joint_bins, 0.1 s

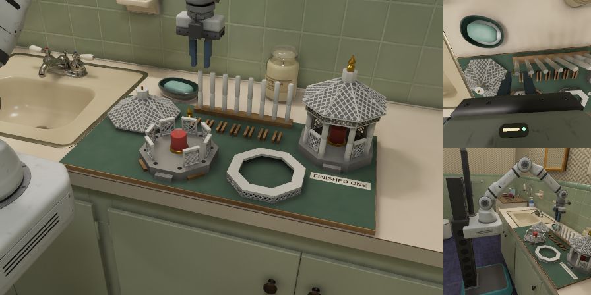R joints 16 41 88 0 51 -19, 642 -162 959, 0 1 -100, 5 -100 -1, 24. Torso joints 534. Base. Camera -342 -560 1413, 78 27 -56, 34 -94 2

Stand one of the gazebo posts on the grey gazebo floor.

128 130 130 128 124 128 57 128 128 128 128
